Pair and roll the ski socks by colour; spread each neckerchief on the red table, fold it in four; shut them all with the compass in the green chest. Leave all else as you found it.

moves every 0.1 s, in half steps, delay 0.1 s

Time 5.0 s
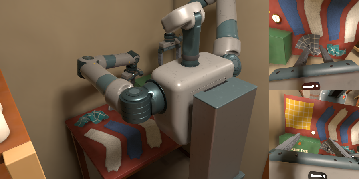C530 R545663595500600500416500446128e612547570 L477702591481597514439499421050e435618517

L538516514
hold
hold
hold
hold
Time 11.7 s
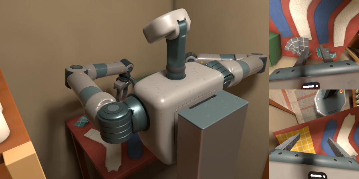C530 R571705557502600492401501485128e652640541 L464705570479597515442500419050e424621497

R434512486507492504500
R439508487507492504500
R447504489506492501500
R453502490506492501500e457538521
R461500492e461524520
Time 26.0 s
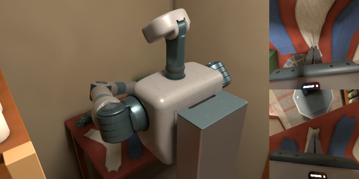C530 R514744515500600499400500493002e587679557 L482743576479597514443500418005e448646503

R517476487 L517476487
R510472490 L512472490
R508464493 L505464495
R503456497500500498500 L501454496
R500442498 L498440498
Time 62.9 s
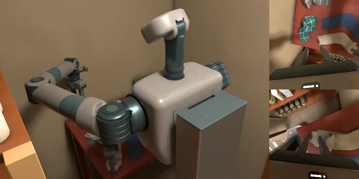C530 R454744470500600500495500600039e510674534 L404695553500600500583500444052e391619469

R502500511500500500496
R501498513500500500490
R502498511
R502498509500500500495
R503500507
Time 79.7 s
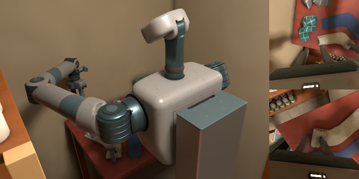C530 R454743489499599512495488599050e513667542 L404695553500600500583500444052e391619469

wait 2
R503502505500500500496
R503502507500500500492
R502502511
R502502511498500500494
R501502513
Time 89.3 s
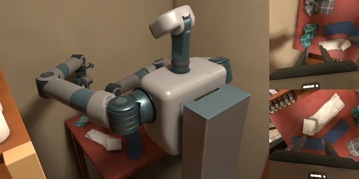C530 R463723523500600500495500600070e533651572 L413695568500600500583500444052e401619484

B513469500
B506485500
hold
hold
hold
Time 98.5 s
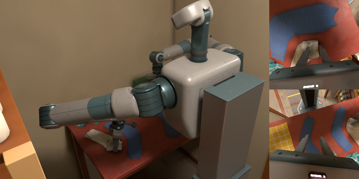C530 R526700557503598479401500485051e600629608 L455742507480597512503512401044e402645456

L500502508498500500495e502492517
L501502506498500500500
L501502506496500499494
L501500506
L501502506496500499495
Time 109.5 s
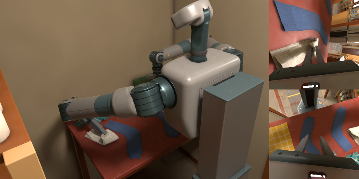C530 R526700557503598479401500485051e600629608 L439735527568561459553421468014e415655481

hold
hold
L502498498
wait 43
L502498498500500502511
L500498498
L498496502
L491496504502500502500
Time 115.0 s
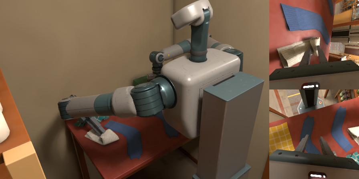C530 R526700557503598479401500485051e600629608 L436735529565565460555424467029e414653482

L489470506514500521500e469452471
L498462502517500526509
L502452498520500531500
L505448495521500535506
L507452495523500536500
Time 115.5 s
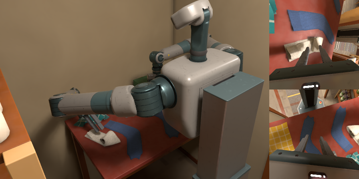C530 R526700557503598479401500485051e600629608 L432729532552579468568439459045e407643474

L511462494523500536503
L517478489523500536500
L524490485521500535503
L535498479521500535500
L544500475521500535500
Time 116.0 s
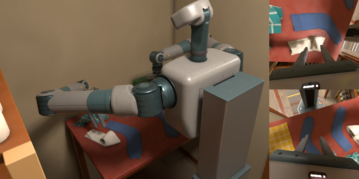C530 R526700557503598479401500485051e600629608 L434722530529594482580466451057e401632462

L550502470521500533500
L551500470520500531504e493486484
L547502473519500527500e498492498
L539500480514500519500
L525500487510500512500
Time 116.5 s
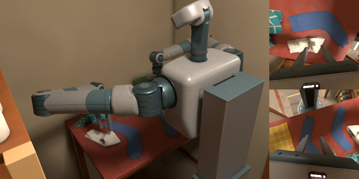C530 R526700557503598479401500485051e600629608 L443723525505600496585494448061e399628458

hold
hold
hold
hold
L508510493501500504500
L515524489504500509503
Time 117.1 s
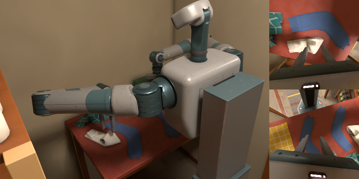C530 R526700557503598479401500485051e600629608 L446723523500600500586501448061e399628458

L522538482507500514500
L525544481511500517500
L522546482509500514500
L519546486508500512500
L512542492
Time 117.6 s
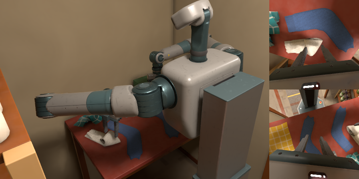C530 R526700557503598479401500485051e600629608 L450730520491599505585510449064e400634460

L507540495
L502536498
L500536498e505518505
L500530498e505512507
L500524498
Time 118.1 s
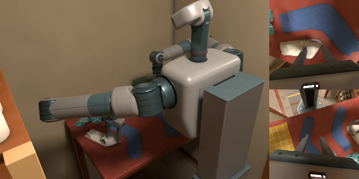C530 R526700557503598479401500485051e600629608 L451739520488599507585514449064e402640461

L502516498
hold
hold
hold
L498500500500500500495
L493500503500500500490
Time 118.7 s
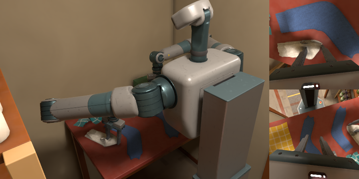C530 R526700557503598479401500485051e600629608 L451742520488599507585514449064e402642462

L491500504
L489500506500500500495
L491500504
L491500504498500498494
L493502503
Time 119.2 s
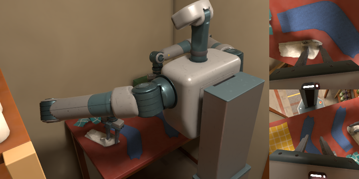C530 R526700557503598479401500485051e600629608 L450742521488599507585515449049e402641462

L493502503498500498494
L493502503
L493502503498500498494
L493502503
L493502503498500498494
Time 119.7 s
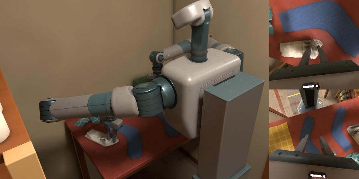C530 R526700557503598479401500485051e600629608 L448742522489599507585513448032e402640461

L493502503
L493502503498500498493
L491502502
L491504502498498498490
hold
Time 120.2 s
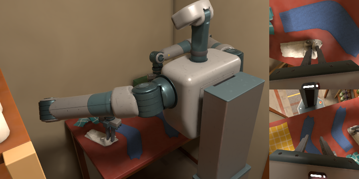C530 R526700557503598479401500485051e600629608 L447742523490599506585512448020e402640461

L496504501498500498494
L496504499498500498494
L496504499498500498500
hold
hold
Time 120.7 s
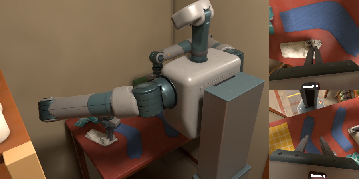C530 R526700557503598479401500485051e600629608 L446742523492600505585510448007e402639460

hold
hold
L496502499498500500500
L494496501495500495500
L491486502492500490500
L489476504491500486500
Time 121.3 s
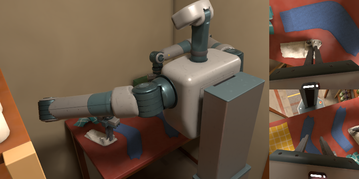C530 R526700557503598479401500485051e600629608 L446741523494600504585507448007e402639460

L487468505488500481500
L486462507486500479500
L486460509487500477500
L486464509485500474500
L483468511485500474500
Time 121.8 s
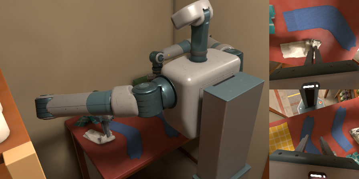C530 R526700557503598479401500485051e600629608 L443735525508600495585491448007e400634459

L479474514483500474500
L476478515483500474500
L476484517484500472500
L473486519484500472500
L471490518484500472500
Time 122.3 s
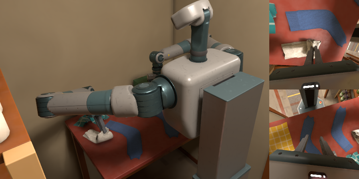C530 R526700557503598479401500485051e600629608 L438731528527595483581468451007e401634462

L471492520483500474500
L475498519485500476500
L475500519486500479500
L476508517486500479500
L476514515486500479500
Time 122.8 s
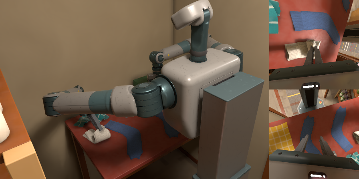C530 R526700557503598479401500485051e600629608 L432730532544586473573449455007e404638470

L478516516488500481500
L481518514489500483500
L483516513491500486500
L488514510492500488500
L493508505495500493500
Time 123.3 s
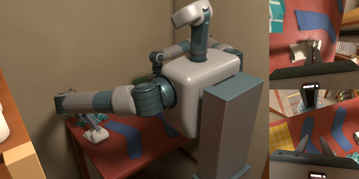C530 R526700557503598479401500485051e600629608 L427734535555576467565436461007e411646482

hold
hold
hold
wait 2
L495500503
L488502508
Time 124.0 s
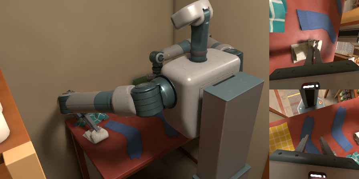C530 R526700557503598479401500485051e600629608 L426734536557575466564434461007e414648486

L481506510502500502500
L479508510
L481506510503500505500
L486504507503500505506
L491500504
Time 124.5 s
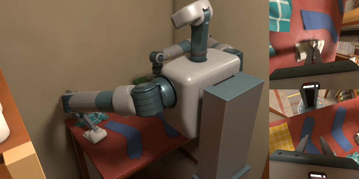C530 R526700557503598479401500485051e600629608 L423736538556575466565434461007e417650490

L496498501501500504514
hold
L500494500501500504500
L496492501503500505500
L489486504507500508503
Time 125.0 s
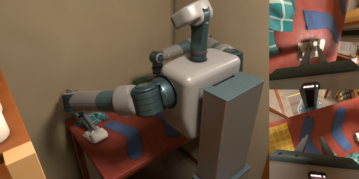C530 R526700557503598479401500485051e600629608 L421736539554577467566437460026e417649490

L482482506508500512500
L478478507509500514500
L478474507511500517500
L480470506512500519506
L491464504514500521500e466448466
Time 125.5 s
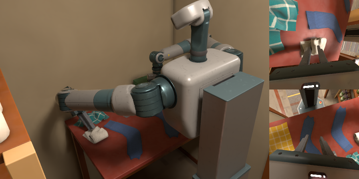C530 R526700557503598479401500485051e600629608 L418734541549582470570443458029e413644486

L498458500513500523507e465442456
L505450497515500524500
L507446495517500526509
L510448494517500526500
L512456492517500524511
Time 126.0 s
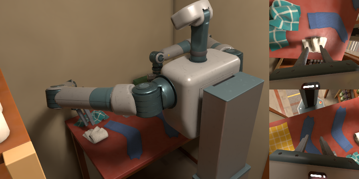C530 R526700557503598479401500485051e600629608 L416726541534591478578459453051e405632475

L516466491515500524500
L521476488516500522515
L528484484513500523500
L533488481514500521515
L538488477514500521500
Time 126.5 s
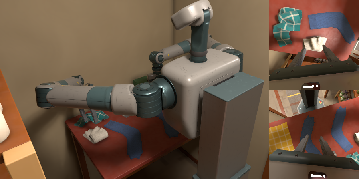C530 R526700557503598479401500485051e600629608 L419719540517598490584480449077e401624465

L538490477512500519509
L535492479511500517500
L528494484508500512500
L519496490505500507500
hold
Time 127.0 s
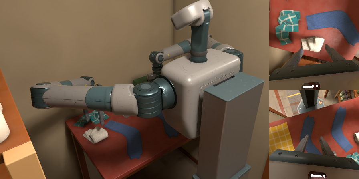C530 R526700557503598479401500485051e600629608 L426717535501600499586498448101e399621460

L505498495
hold
hold
hold
hold
L507508495503500505493
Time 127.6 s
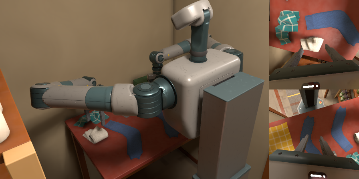C530 R526700557503598479401500485051e600629608 L427717535500600500586500448101e399621459

L513522488505500507483
L518534481506500511500
L521540478508500512492e502516502
L521544478510500512500
L523548478508500512497
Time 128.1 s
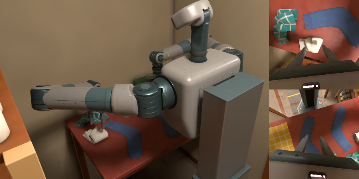C530 R526700557503598479401500485051e600629608 L430722532494600503586507449076e399623459

L518548481506500510500
L513546486504500509500
L508546491
L505544495
L502544498
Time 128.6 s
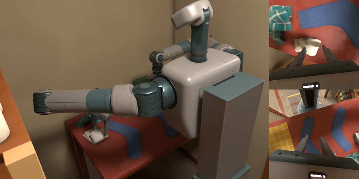C530 R526700557503598479401500485051e600629608 L432733529488599507585514449073e400628460

L502542498
L502538498
L502532498
L502520498
hold
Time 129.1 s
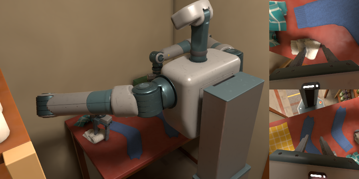C530 R526700557503598479401500485051e600629608 L432741529488599507585514449073e401634461

L500502498
hold
hold
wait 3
L498500502500500500494
L495500503500500500489
